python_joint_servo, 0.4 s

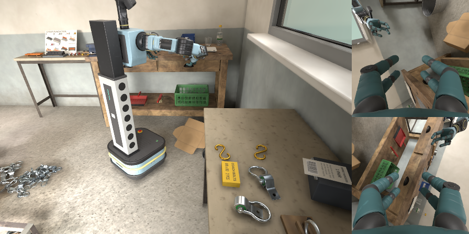R joints 79 92 -95 113 154 -48 -100, 436 -243 932, 30 86 -42, -5 45 89, 45, tips 18 -30 131, 19 31 131, -19 30 131, -19 -31 131. L joints 46 81 -63 130 123 -27 -67, 416 110 931, 30 -85 -43, 6 47 -88, 45, tips 19 30 131, 19 -31 131, -19 -30 131, -19 30 131. Torso joints 625. Base. Camera -823 -1294 1327, 63 60 -49, 68 -73 -4
right.servo_j([1.378, 1.612, -1.664, 1.965, 2.694, -0.831, -1.742])
right.gripper.move(0.045)
right.move_thumb(0.018, -0.030, 0.131)
right.move_index(0.019, 0.031, 0.131)
right.move_middle(-0.019, 0.030, 0.131)
right.move_ring(-0.019, -0.031, 0.131)
left.servo_j([0.809, 1.417, -1.095, 2.265, 2.152, -0.475, -1.172])
left.gripper.move(0.045)
left.move_thumb(0.019, 0.030, 0.131)
left.move_index(0.019, -0.031, 0.131)
left.move_middle(-0.019, -0.030, 0.131)
left.move_ring(-0.019, 0.030, 0.131)
torso.move(0.625)
base.move(0.000, 0.000, 0.000)

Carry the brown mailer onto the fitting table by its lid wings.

right.servo_j([1.327, 1.601, -1.643, 1.956, 2.708, -0.817, -1.776])
right.move_thumb(0.018, -0.030, 0.130)
right.move_middle(-0.019, 0.031, 0.131)
left.servo_j([0.800, 1.410, -1.115, 2.254, 2.161, -0.461, -1.208])
left.move_middle(-0.019, -0.031, 0.131)
left.move_ring(-0.019, 0.031, 0.131)
torso.move(0.584)
